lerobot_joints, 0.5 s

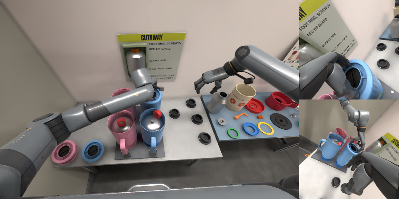R joints 32 73 -32 97 109 -70 -60, 541 -312 380, 0 0 -100, 20 98 0, 52, tips 17 12 124, 27 82 125, 6 81 124, -13 40 67. L joints 47 26 -62 92 25 -67 55, 600 -37 315, -2 0 -100, -95 32 2, 75, tips 17 1 123, 28 -90 125, 6 -91 125, -13 -40 67. Torso joints 802. Base. Camera 121 -3 870, 61 -3 -79, -5 -100 0
{"right_j1.pos": 31.6, "right_j2.pos": 73.3, "right_j3.pos": -31.7, "right_j4.pos": 96.8, "right_j5.pos": 109.2, "right_j6.pos": -69.8, "right_j7.pos": -59.7, "right_grip.pos": 55, "right_thumb_x.pos": 16.6, "right_thumb_y.pos": 12.4, "right_thumb_z.pos": 123.5, "right_index_x.pos": 26.7, "right_index_y.pos": 81.6, "right_index_z.pos": 124.9, "right_middle_x.pos": 5.6, "right_middle_y.pos": 81.1, "right_middle_z.pos": 124.4, "right_ring_x.pos": -13.1, "right_ring_y.pos": 40.3, "right_ring_z.pos": 66.7, "left_j1.pos": 47.1, "left_j2.pos": 26.1, "left_j3.pos": -62.3, "left_j4.pos": 92.0, "left_j5.pos": 25.0, "left_j6.pos": -67.0, "left_j7.pos": 54.5, "left_grip.pos": 78, "left_thumb_x.pos": 17.1, "left_thumb_y.pos": 0.9, "left_thumb_z.pos": 123.0, "left_index_x.pos": 27.5, "left_index_y.pos": -90.3, "left_index_z.pos": 124.5, "left_middle_x.pos": 5.6, "left_middle_y.pos": -90.9, "left_middle_z.pos": 124.6, "left_ring_x.pos": -13.1, "left_ring_y.pos": -40.5, "left_ring_z.pos": 66.9, "t1.pos": 802.0, "forward.pos": 0.0, "left.pos": 0.0, "turn_left.pos": 0.0}

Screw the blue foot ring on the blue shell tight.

{"right_j1.pos": 32.4, "right_j2.pos": 72.7, "right_j3.pos": -32.0, "right_j4.pos": 95.8, "right_j5.pos": 109.0, "right_j6.pos": -70.4, "right_j7.pos": -59.8, "right_grip.pos": 55, "right_thumb_x.pos": 16.6, "right_thumb_y.pos": 12.5, "right_thumb_z.pos": 123.5, "right_index_x.pos": 27.2, "right_index_y.pos": 81.8, "right_index_z.pos": 124.9, "right_middle_x.pos": 5.6, "right_middle_y.pos": 80.6, "right_middle_z.pos": 124.4, "right_ring_x.pos": -13.2, "right_ring_y.pos": 40.3, "right_ring_z.pos": 66.8, "left_j1.pos": 56.6, "left_j2.pos": 33.0, "left_j3.pos": -66.2, "left_j4.pos": 84.6, "left_j5.pos": 71.6, "left_j6.pos": -47.3, "left_j7.pos": -10.5, "left_grip.pos": 72, "left_thumb_x.pos": 16.1, "left_thumb_y.pos": -7.3, "left_thumb_z.pos": 124.1, "left_index_x.pos": 27.5, "left_index_y.pos": -93.0, "left_index_z.pos": 124.6, "left_middle_x.pos": 5.6, "left_middle_y.pos": -91.7, "left_middle_z.pos": 124.7, "left_ring_x.pos": -13.2, "left_ring_y.pos": -40.4, "left_ring_z.pos": 66.3, "t1.pos": 800.6, "forward.pos": 0.0, "left.pos": 0.0, "turn_left.pos": 0.0}
